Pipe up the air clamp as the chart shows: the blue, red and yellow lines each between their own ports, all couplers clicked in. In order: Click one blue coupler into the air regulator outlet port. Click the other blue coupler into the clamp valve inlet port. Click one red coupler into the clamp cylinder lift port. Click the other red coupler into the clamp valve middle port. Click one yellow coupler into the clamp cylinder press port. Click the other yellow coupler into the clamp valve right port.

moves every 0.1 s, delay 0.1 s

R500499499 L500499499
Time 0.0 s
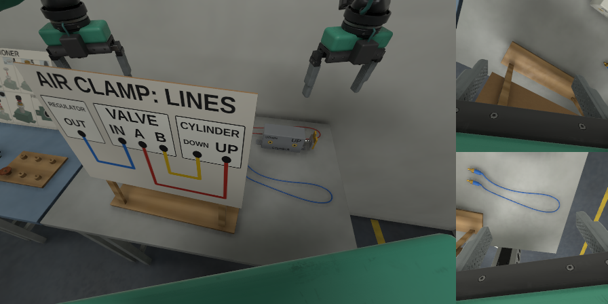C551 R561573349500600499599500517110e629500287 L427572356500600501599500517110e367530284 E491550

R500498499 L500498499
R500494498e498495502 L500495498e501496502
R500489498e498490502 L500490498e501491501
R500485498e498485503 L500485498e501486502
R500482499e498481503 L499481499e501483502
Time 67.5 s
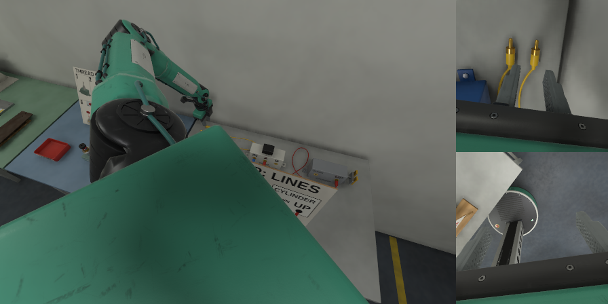C556 R635571225499600499555500417110e606498137 L472702430506599512544487589030e435574377 E557556

L502511501501497500492
L504523505501494500500
L504527505500495500500
L501522503
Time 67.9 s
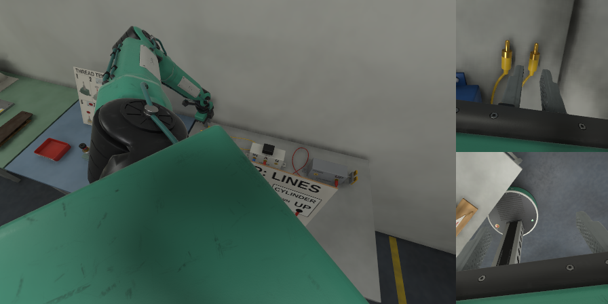C556 R635571225499600499555500417110e607498138 L473709432505599513539486591022e440578378 E557556

L500512500501499500500
L499503499
hold
hold
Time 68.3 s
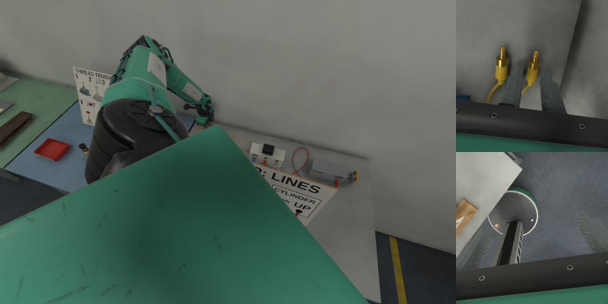C556 R635571225499600499555500417110e607498137 L473714433505599513538486591022e444583378 E557556

hold
L500500499
L500502500
L500503500
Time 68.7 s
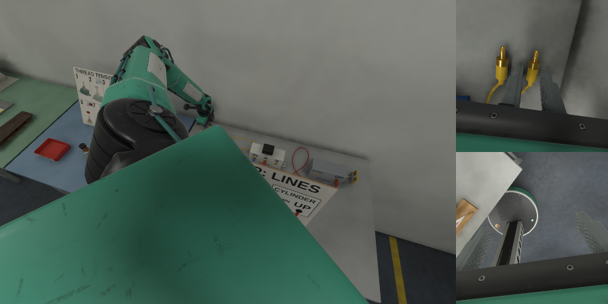C556 R635571225499600499555500417110e607498138 L473714433505599513538486591022e444584378 E557556

L500503499
L500503499
L499498498
hold
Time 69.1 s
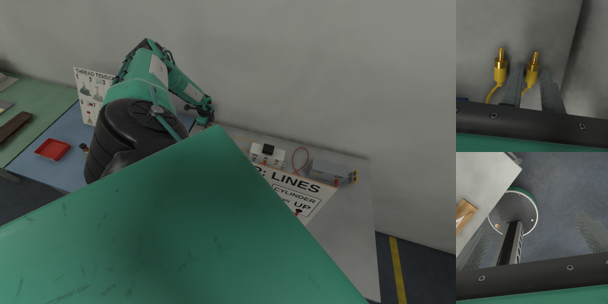C556 R635571225499600499555500417110e607498138 L474715434505599513538486591022e445585378 E557556

L500499500
hold
hold
hold
L499499499500500500478
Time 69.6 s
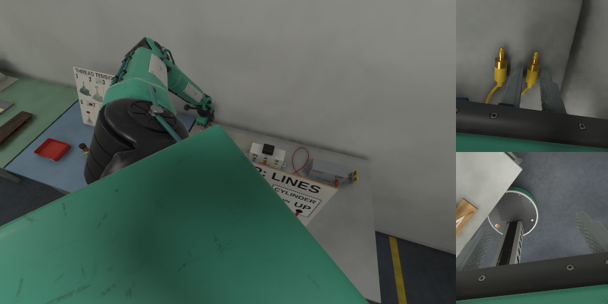C556 R635571225499600499555500417110e607498138 L474715433505599513538486591022e445585378 E557556

hold
hold
hold
hold
hold
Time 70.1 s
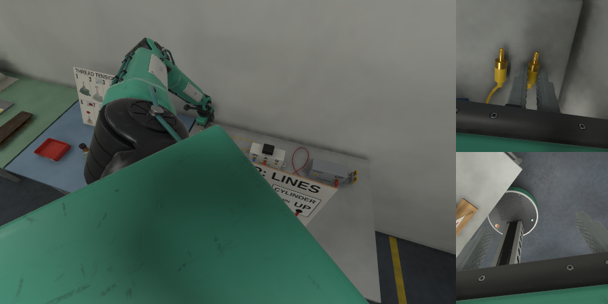C556 R635571225499600499555500417110e607498138 L473715433505599513538486591012e445585378 E557556

L504484494500501500500
L510470489499503501500
L522463481498506502500
L535462474497509502500
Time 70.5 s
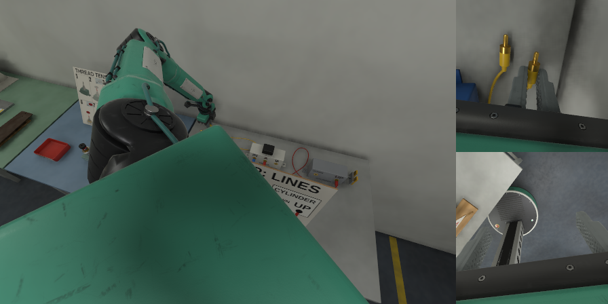C556 R635571225499600499555500417110e607498137 L477707430505599512541487590012e442579378 E557556

L544466471497511503500
L548473471496512503500
L552479472497513503500
L555482473499513502500e524498507
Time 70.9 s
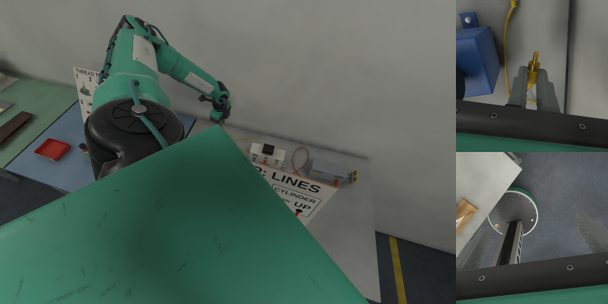C556 R635571225499600499555500417110e607498138 L496694419502600507556493582012e440572379 E557556

L556485475500514501500e530499508
L556486476500515500500
L557489477500515499500
L558491478501515498500
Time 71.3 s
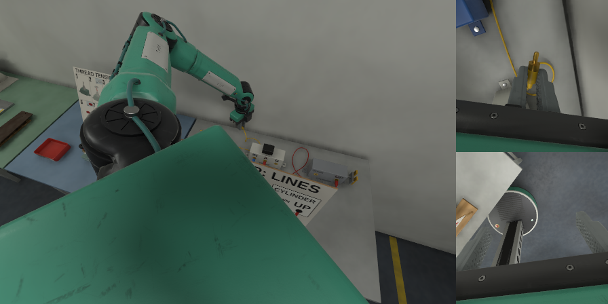C556 R635571225499600499555500417110e606498138 L520688409502600507573494568012e451571382 E557556

L558493477501516497500
L557494475501517497500
L555495471501517498500e544503501
L552495466501517499500
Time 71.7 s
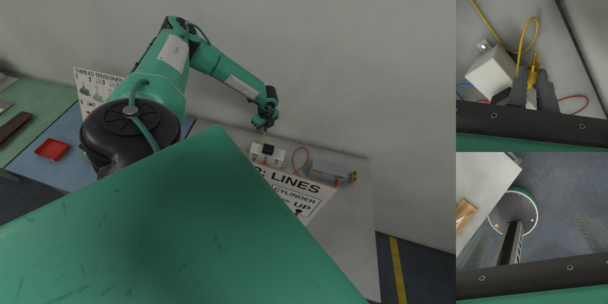C556 R635571225499600499555500417110e606498137 L546686399507600507587491548012e466574383 E557556

L546497459500517500500
L539500452499516501500
L533503448499516502500
L529505445499517502500
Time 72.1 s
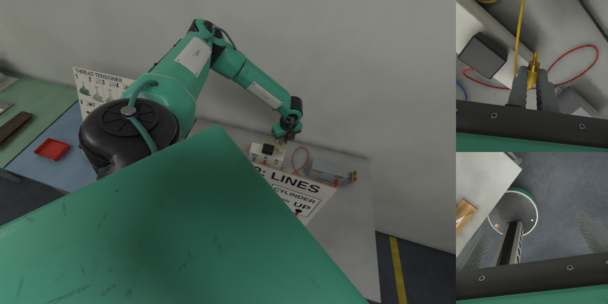C556 R635571225499600499555500417110e606498137 L565685381507600505596492525012e483575383 E557556

L529509446500517503500e544508488
L531512448499517503500
L535515452499517503500
L537519454499518502500
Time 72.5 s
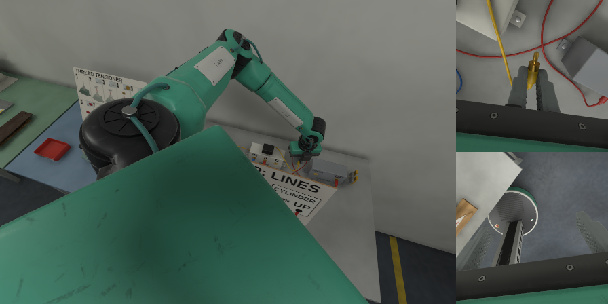C556 R635571225499600499555500417110e606498138 L579690358504600502600496500012e501579378 E557556

L538521458499518501500
L535522463499516501500
L529520476499512501500
L520516490500508501500
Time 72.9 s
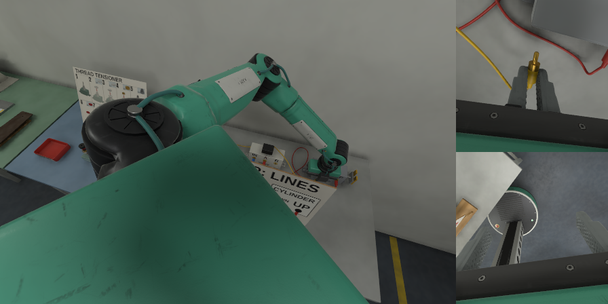C556 R634571225499600499555500417110e605498138 L595700341501600500597499475012e520589366 E557556

L509509498500504500500
hold
hold
L498499500
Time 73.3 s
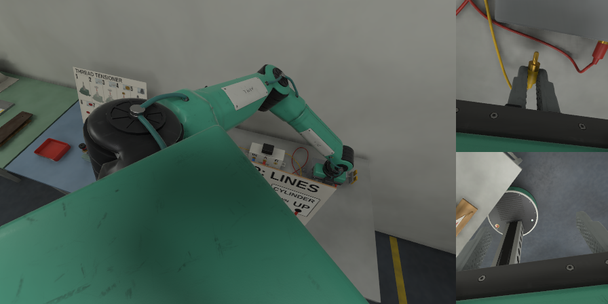C556 R634571225499600499555500417110e605498138 L599703340500600500595500470012e526593361 E557556

hold
hold
L499500501
hold
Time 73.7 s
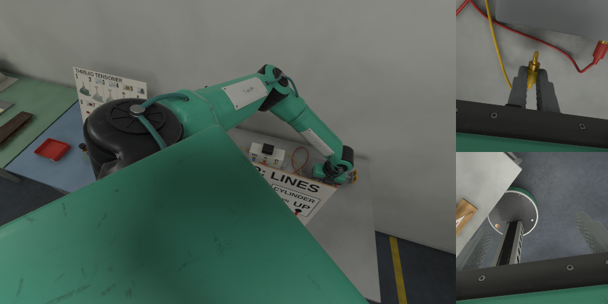C556 R634571225499600499555500417110e606498138 L599703340500600500595500470012e526593361 E557556

hold
hold
hold
hold
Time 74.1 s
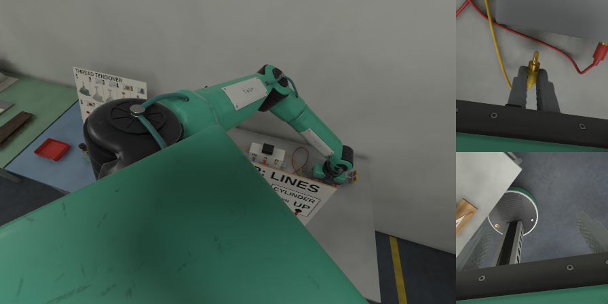C556 R634571225499600499555500417110e606498138 L599704340500600500595500470012e526593361 E557556

hold
hold
hold
hold
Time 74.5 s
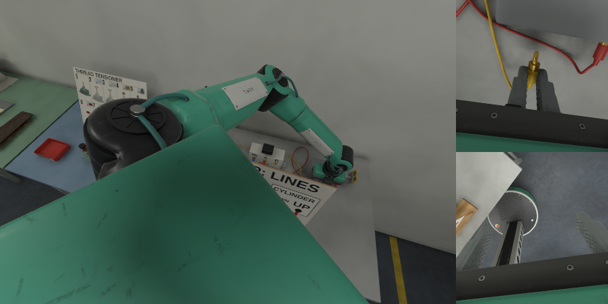C556 R634571225499600499555500417110e606498138 L599704340500600500595500470012e526593361 E557556

hold
hold
hold
L499499500
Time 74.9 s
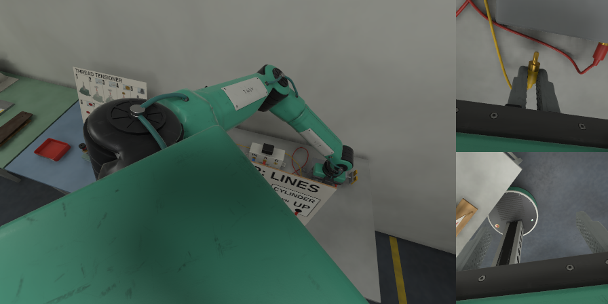C556 R634571225499600499555500417110e606498138 L599703340500600500595500470012e526593361 E557556

hold
L498500505
L497502511
L497503514
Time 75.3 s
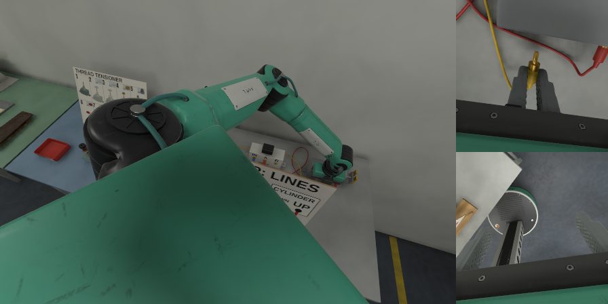C556 R634571225499600499555500417110e606498138 L599704342500600500595500470012e526593361 E557556

L497503515
L498503512
L499503507
L499503503
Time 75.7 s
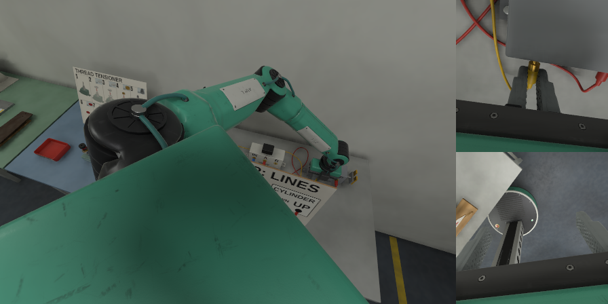C556 R634571225499600499555500417110e606498137 L598706347500600500595500470012e524595361 E557556

L499503503
L500502504
L500500504
L500500505
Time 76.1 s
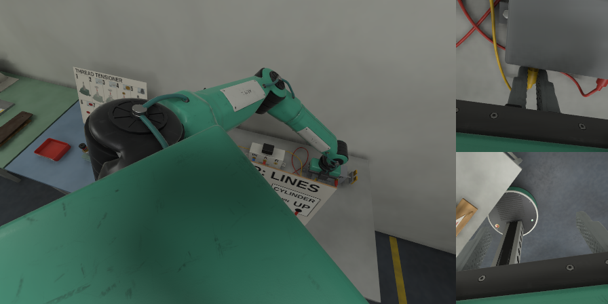C556 R634571225499600499555500417110e606498138 L599707349500600500595500470012e525596361 E557556

L501500506
hold
hold
hold
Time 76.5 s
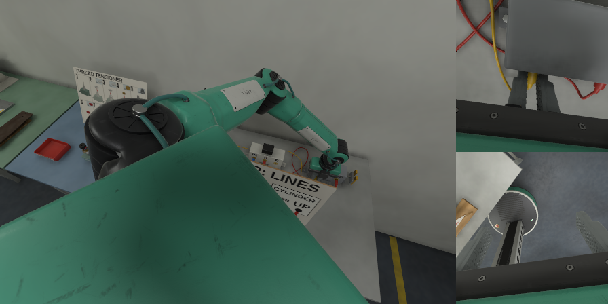C556 R635571225499600499555500417110e606498138 L599706350500600500595500470012e525596361 E557556

hold
L500500504
L501499507
L501499509
L502500511
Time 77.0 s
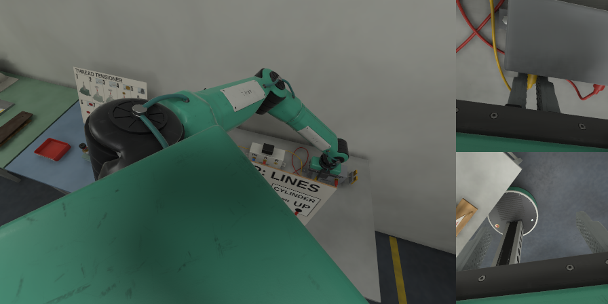C556 R635571225499600499555500417110e606498138 L599706350500600499595500470012e525596361 E557556

L502500512
L503500512
hold
hold
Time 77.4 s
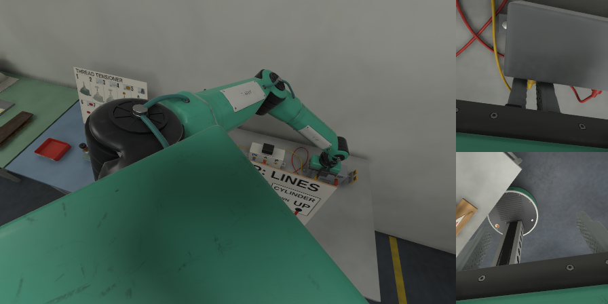C556 R635571225499600499555500417110e606498139 L600706352499600499595500470012e525597361 E557556

hold
L500500505
L499500502
L498500500
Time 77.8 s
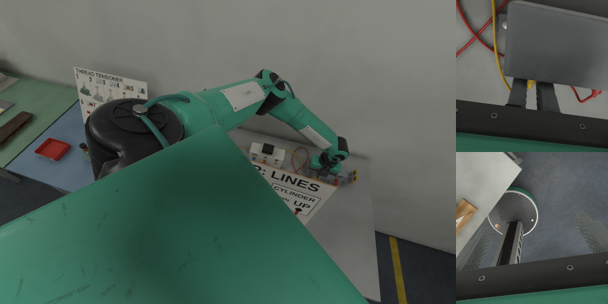C556 R635571225499600499555500417110e606498139 L600706352500600499595500470012e525596361 E557556

L498500499
hold
L498499499
hold
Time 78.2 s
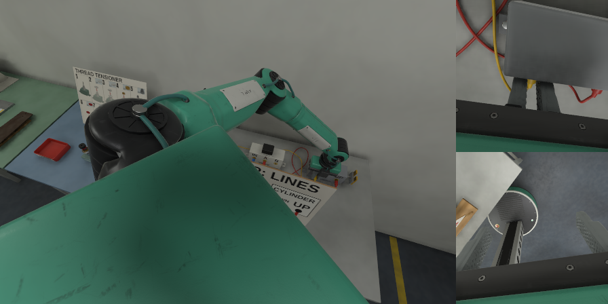C556 R634571225499600499555500417110e606498138 L600706351500600500595500470012e524596361 E557556

hold
L498499499500500500518
hold
hold
hold
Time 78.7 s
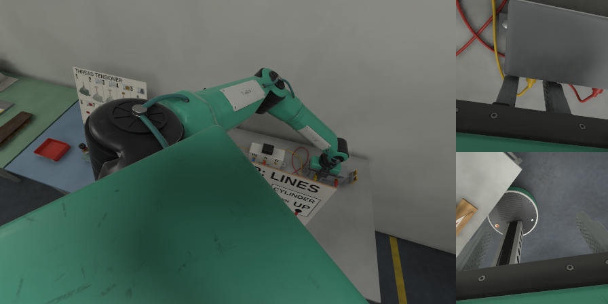C556 R634571225499600499555500417110e606498137 L599706351500600500595500470030e524596361 E557556

L498497500
L495485500500499500500e498488506
L488472501501496500500
L472465505502489500500
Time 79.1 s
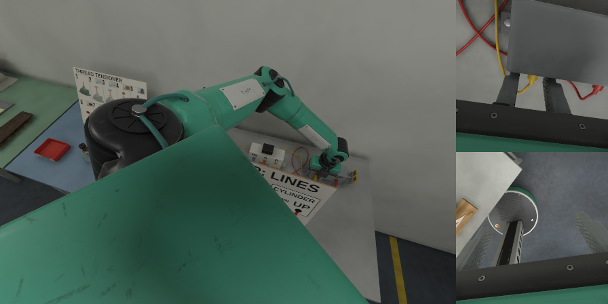C556 R634571225499600499555500417110e605498138 L598704351500600500595500470030e524594362 E557556

L455466510502482500500
L445472516502477500500
L441480519502476500500
L441486524503476500500
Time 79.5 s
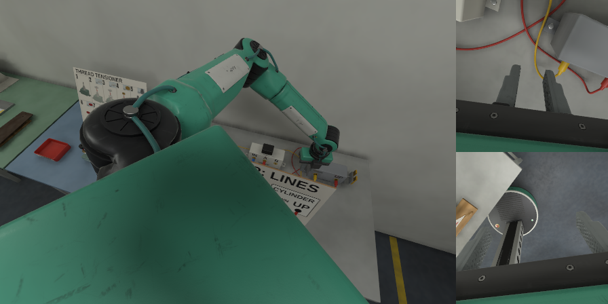C556 R634571225499600499555500417110e606498138 L582691355500600504600500494030e509581375 E557556

L443487528503477500500
L444489530503478500500e451487513
L445491532503479500500e450486510
L446495535503478500500e452492506
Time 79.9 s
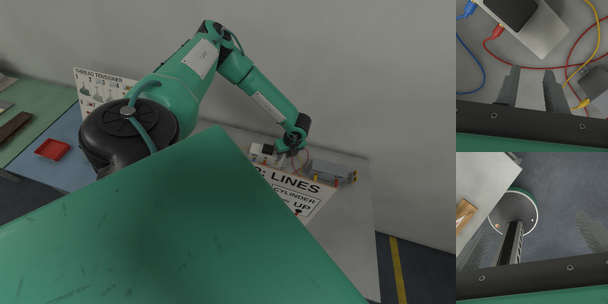C556 R635571225499600499555500417110e606498137 L558685366499600508596499528030e486575382 E557556

L446500535503477501500e455494503
L447505536504478501500
L448509536504478501500
L449515535502479502500
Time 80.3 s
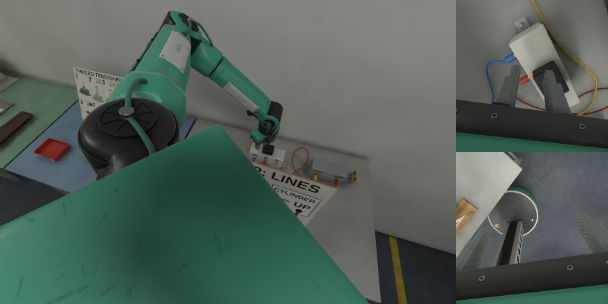C556 R635571225499600499555500417110e606498137 L535685382496599512581496558030e465571384 E557556

L451520534501481502500
L452524533500483502500
L454525530499485502500e492506498
L462522525499488502500
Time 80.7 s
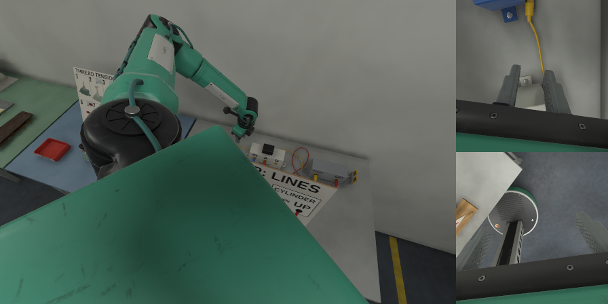C556 R635571225499600499555500417110e606498138 L513694397490599511561497579030e453573382 E557556

L472517519499491501500
L485509509499495501500
L495502502
hold
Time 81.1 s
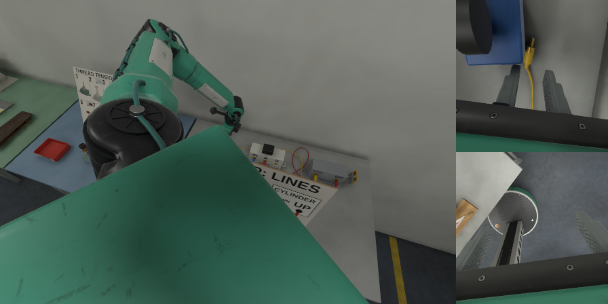C556 R635571225499600499555500417110e607498137 L501702405486599507549501587030e452575381 E557556

hold
hold
hold
hold
L500498498
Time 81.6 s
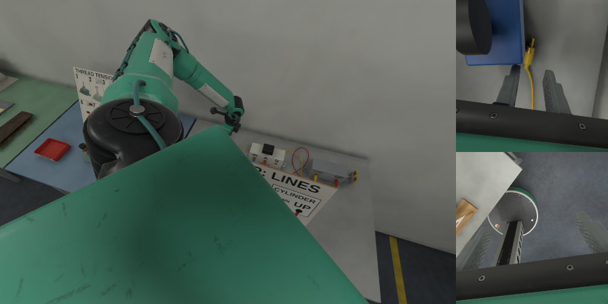C556 R635571225499600499555500417110e606498138 L500702405486599507549501587030e452575381 E557556

hold
hold
hold
L497509498500502500488
L495518498500504499500
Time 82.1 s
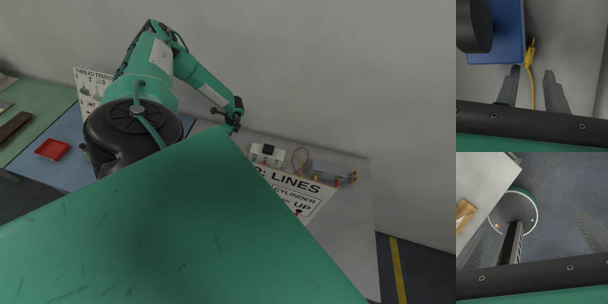C556 R635571225499600499555500417110e606498138 L501702405486599507549501587030e452575381 E557556

L495523497501504499500
L497522498501503500500
L499519498
L499514499
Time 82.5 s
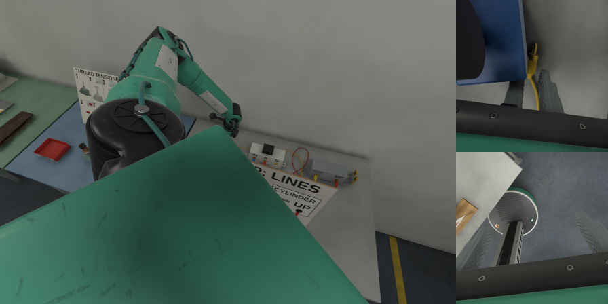C556 R635571225499600499555500417110e607498137 L499711404487599508554500584018e456580381 E557556

L499507499
L499501499
hold
L499499499500500500482
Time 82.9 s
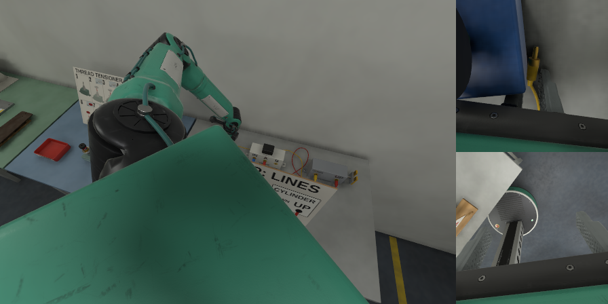C556 R635571225499600499555500417110e606498137 L499715405487599508554500584018e458583381 E557556

hold
hold
hold
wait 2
L505484498500501500500
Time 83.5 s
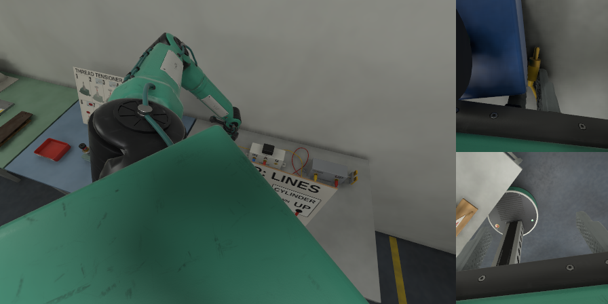C556 R635571225499600499555500417110e606498138 L499715405487599508554500584012e458583381 E557556

L512468498500504500500
L527461496500508500500e500481504
L541462494500512500500e511485504
L552467493500516500500e522492504
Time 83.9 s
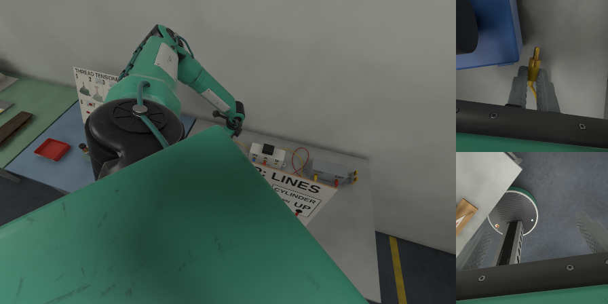C556 R635571225499600499555500417110e607498137 L505705404487599509559500581012e456577382 E557556

L557474493500517500500e532495504
L560481492501519500500
L561485491501520499500
L561489488502521498500
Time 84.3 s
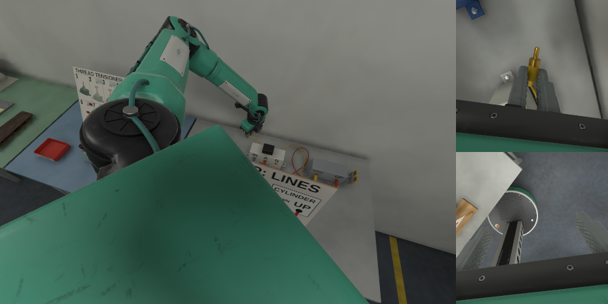C556 R635571225499600499555500417110e606498138 L529693402490599513578500563012e467574383 E557556

L560493485502521497500
L557496476502520497500
L553498467501518498500e544506492
L547500459501516499500e544505490
